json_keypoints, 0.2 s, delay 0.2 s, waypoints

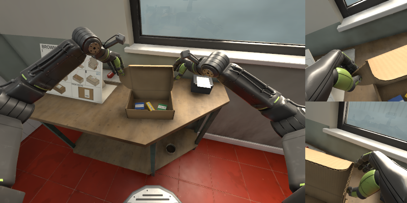R 610 -111 179, 32 45 -83, 94 -6 33, 55, tips 13 12 125, 21 82 126, 4 82 126, -12 82 121, -27 85 109. L 612 152 182, 8 -26 -96, -100 -7 -7, 0, tips 16 -38 123, 21 -50 125, 4 -49 124, -13 -48 122, -27 -49 109. Base. Head 0 44. Camera 105 0 460, 72 0 -69, 0 -100 0
{"right": {"points": [571.2, -165.6, 278.2, 574.7, -108.8, 166.1, 645.1, -113.3, 190.9], "thumb": [13.1, 12.4, 124.6], "index": [21.1, 81.9, 125.8], "middle": [4.4, 82.4, 125.5], "ring": [-12.2, 82.3, 121.4], "little": [-27.3, 84.6, 109.3]}, "left": {"points": [602.4, 183.0, 297.3, 602.3, 151.4, 181.1, 622.2, 152.8, 182.4], "thumb": [15.7, -37.8, 122.6], "index": [20.7, -49.7, 124.6], "middle": [4.2, -49.2, 124.3], "ring": [-12.7, -47.8, 121.6], "little": [-27.5, -49.1, 109.2]}, "base": [0.0, 0.0, 0.000], "head": [0.000, 0.760]}

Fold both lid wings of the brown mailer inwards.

{"right": {"points": [598.2, -169.1, 267.1, 585.2, -101.4, 165.5, 635.8, -94.5, 177.1], "thumb": [16.5, 34.0, 120.8], "index": [21.1, 69.7, 124.3], "middle": [4.4, 75.4, 124.5], "ring": [-12.2, 76.5, 121.4], "little": [-27.3, 78.7, 109.3]}, "left": {"points": [603.0, 182.4, 297.0, 602.9, 150.9, 180.8, 622.8, 152.3, 182.1], "thumb": [18.1, -70.8, 105.5], "index": [18.8, -29.0, 113.2], "middle": [5.0, -40.5, 119.9], "ring": [-11.3, -41.9, 118.6], "little": [-27.5, -49.2, 109.2]}, "base": [0.2, -0.4, 0.001]}
